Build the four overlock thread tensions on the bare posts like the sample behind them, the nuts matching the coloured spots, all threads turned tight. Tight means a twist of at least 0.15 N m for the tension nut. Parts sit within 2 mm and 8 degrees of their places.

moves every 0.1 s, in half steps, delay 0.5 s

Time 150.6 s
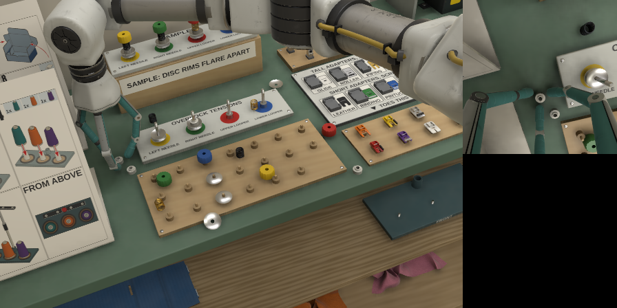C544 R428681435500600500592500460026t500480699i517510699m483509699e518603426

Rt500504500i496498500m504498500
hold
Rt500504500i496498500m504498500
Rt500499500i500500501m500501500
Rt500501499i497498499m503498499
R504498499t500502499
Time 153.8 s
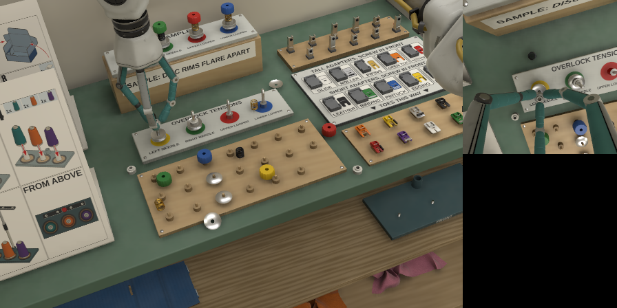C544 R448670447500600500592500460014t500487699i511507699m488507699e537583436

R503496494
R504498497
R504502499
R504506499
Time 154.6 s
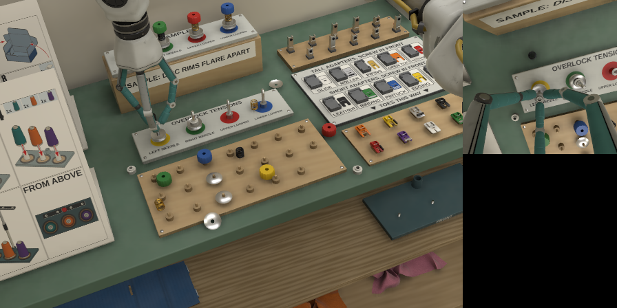C544 R448670447500600500592500460014t500487699i511507699m488507699e537584436

R504512499
R502512498
R502508498
hold
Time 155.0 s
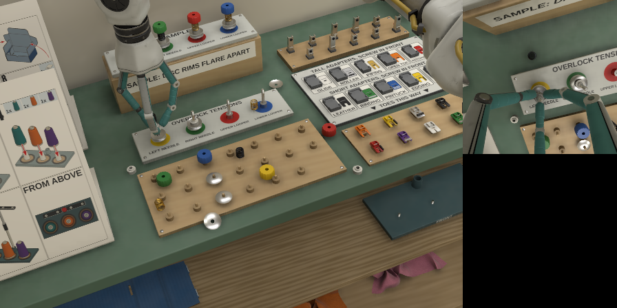C544 R448672447500600500592500460014t500487699i511507699m488507699e537584436

hold
hold
Rt500501500i498500500m502499500
Rt500501500i500500501m500499500
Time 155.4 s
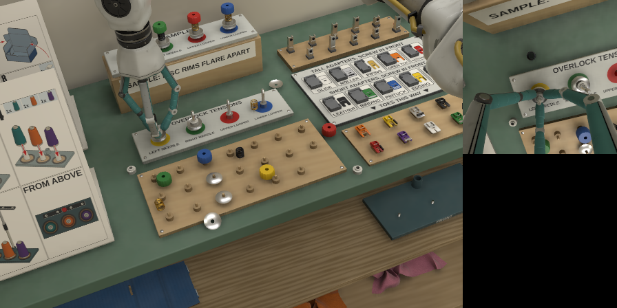C544 R448675447500600500592500460014t500487699i511507699m488507699e536585436

Rt500499500i501500500m499500500
Rt500498500i502501500m498501500
Rt500497500i503501500m498502500
Rt500497500i503502500m497502500
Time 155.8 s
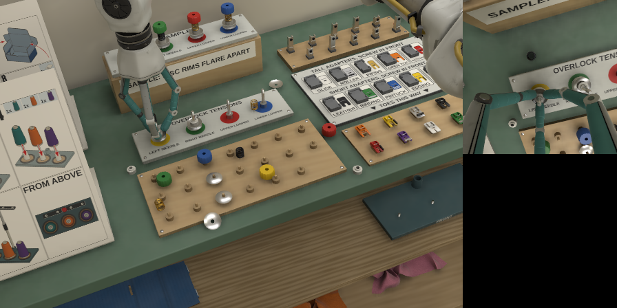C544 R448675447500600500592500460013t500487699i511507699m488507699e536585436

Ri504502500m496502500
Ri504502500
Rt500499500
hold
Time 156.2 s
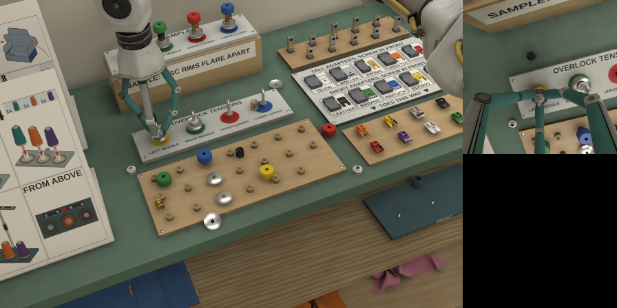C544 R448675447500600500592500460016t500485699i511507699m487507699e536585436

R502494498t500499500
R502490498i501500501
R502472500
R501448504t500499501
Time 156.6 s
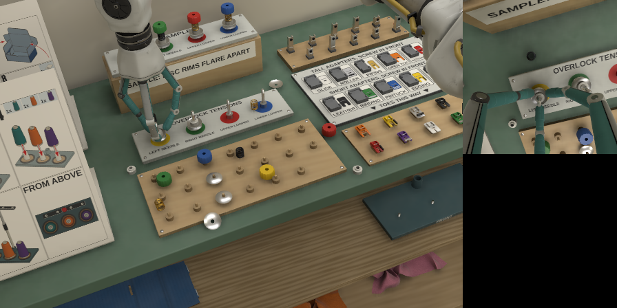C544 R448675447500600500592500460024t500482699i516509699m483509699e536585436

R496438520500498500500
R489446539500494500500
R483476556500492500500
R479510568500490500500
R482536564500490500500m500500501
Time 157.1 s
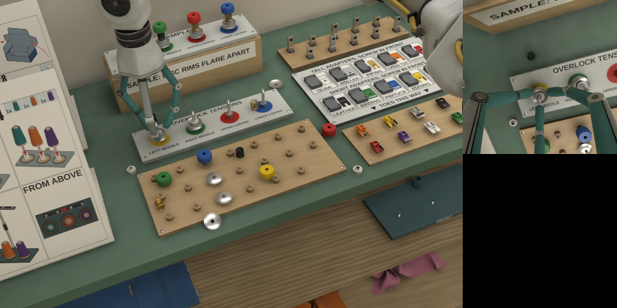C544 R448673447500600500592500460025t500481699i517509700m483509699e536585436

R485548553500492500500
R492542535502494500500
R498524518
hold
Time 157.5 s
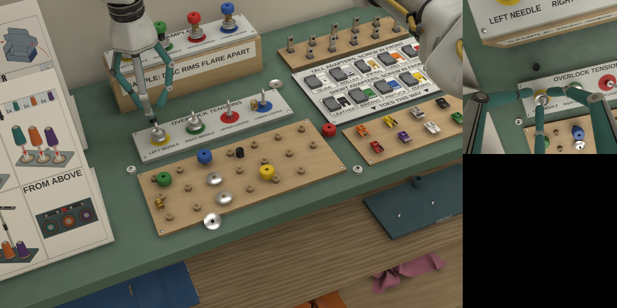C544 R445666454500600500593500463026t500480700i517509700m483509699e535586435

hold
hold
hold
R504496499500500500500
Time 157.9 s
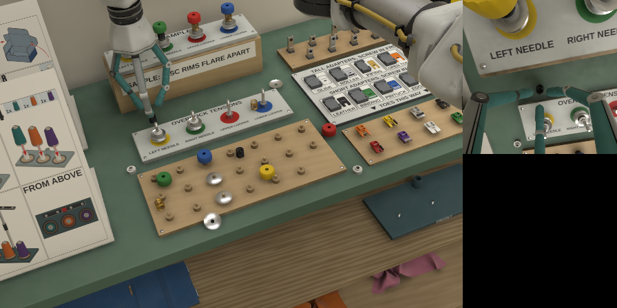C544 R442674463500600499595500468026t500480700i517509700m483509700e528595432

hold
R504498499
R504502497
R504506497
R504508497
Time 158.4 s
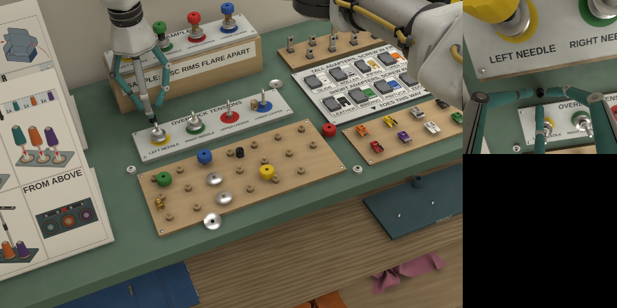C544 R442674464500600500595500468026t500480700i517509700m483509700e527595432

R502510498
R502510498
R504512499
R504512497
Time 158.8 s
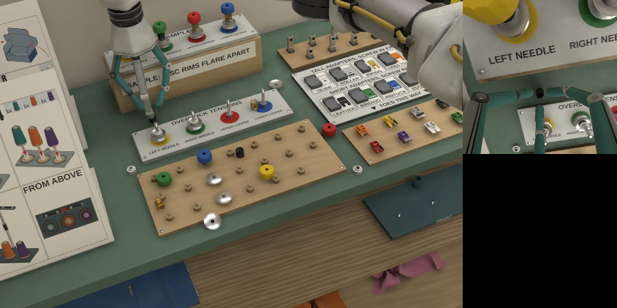C544 R442675464500600500595500468026t500480700i517509700m483509700e527596432

R504512497
R504510497
R504506499
hold
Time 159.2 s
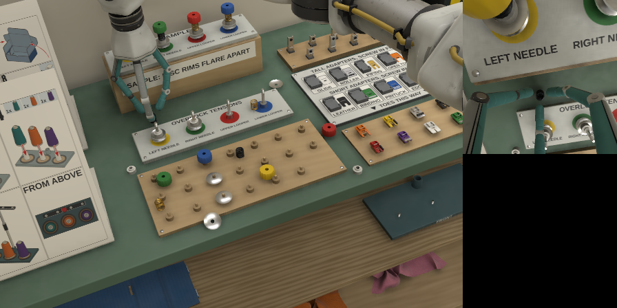C544 R442677464500600500595500468026t500480700i517509700m483509700e527596432

hold
hold
hold
hold
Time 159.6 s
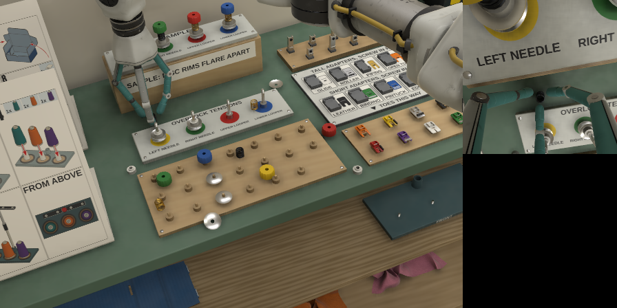C544 R442679464500600500595500468026t500480700i517509700m483509700e526597431

hold
R504494497
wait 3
Rt500504500i497499500m503498500
Rt500506500i495498500m505497500
Rt500506500i495497500m505497500
Rt500506500i495497500m505497500
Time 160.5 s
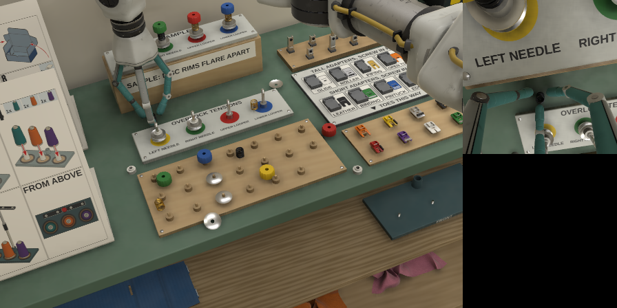C544 R442680464500600500595500468026t500480700i517509700m483509700e526597431

Rt500506500i495497500m505497500
Rt500502499i498499499m502499499
Rt500505498i494496497m507496497
hold
hold
